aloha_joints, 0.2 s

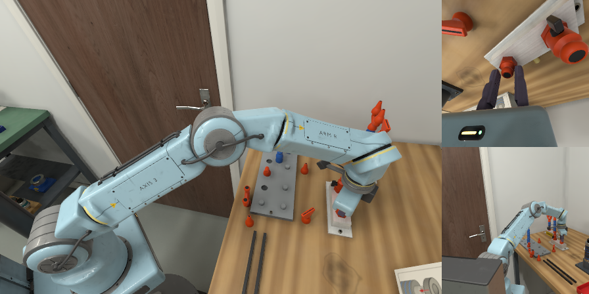R joints 16 63 -24 54 -135 -80 -117, 676 -293 69, -1 -1 -100, 97 23 -1, 26. Torso joints 584. Camera 263 -406 633, 35 64 -69, 81 -57 -12
[0.271, 1.091, -0.425, 0.943, -2.353, -1.398, -2.037, 0.36, 0.584]

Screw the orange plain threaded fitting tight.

[0.287, 1.066, -0.364, 0.979, -2.417, -1.359, -2.440, 0.36, 0.584]
